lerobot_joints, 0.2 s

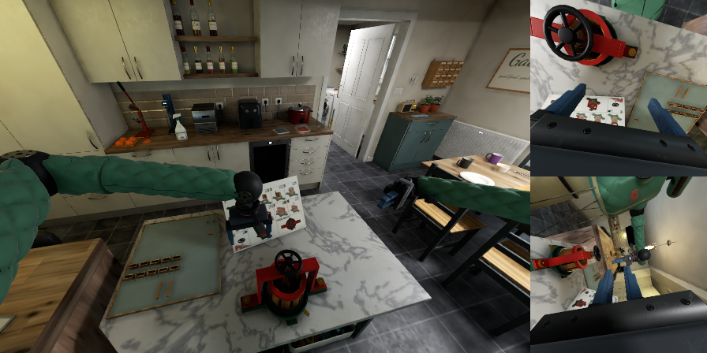R joints 85 79 -107 94 -6 97 -23, 592 -483 381, -40 91 0, 0 0 100, 20. L joints 90 32 -98 128 84 -83 -77, 542 -5 320, 0 -1 -100, -12 99 -1, 110. Torso joints 908. Base. Camera 153 -15 825, 82 -8 -56, -10 -99 0
{"right_j1.pos": 85.4, "right_j2.pos": 78.6, "right_j3.pos": -107.3, "right_j4.pos": 94.4, "right_j5.pos": -5.7, "right_j6.pos": 96.7, "right_j7.pos": -22.5, "right_grip.pos": 18, "left_j1.pos": 90.0, "left_j2.pos": 31.9, "left_j3.pos": -98.2, "left_j4.pos": 128.1, "left_j5.pos": 84.4, "left_j6.pos": -83.1, "left_j7.pos": -76.9, "left_grip.pos": 100, "t1.pos": 907.8, "forward.pos": 0.0, "left.pos": 0.0, "turn_left.pos": 0.0}

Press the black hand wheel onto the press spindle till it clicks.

{"right_j1.pos": 85.2, "right_j2.pos": 78.5, "right_j3.pos": -107.4, "right_j4.pos": 94.2, "right_j5.pos": -5.7, "right_j6.pos": 96.8, "right_j7.pos": -22.7, "right_grip.pos": 18, "left_j1.pos": 90.2, "left_j2.pos": 35.4, "left_j3.pos": -98.2, "left_j4.pos": 128.2, "left_j5.pos": 84.6, "left_j6.pos": -83.3, "left_j7.pos": -80.3, "left_grip.pos": 100, "t1.pos": 907.3, "forward.pos": 0.0, "left.pos": 0.0, "turn_left.pos": 0.0}
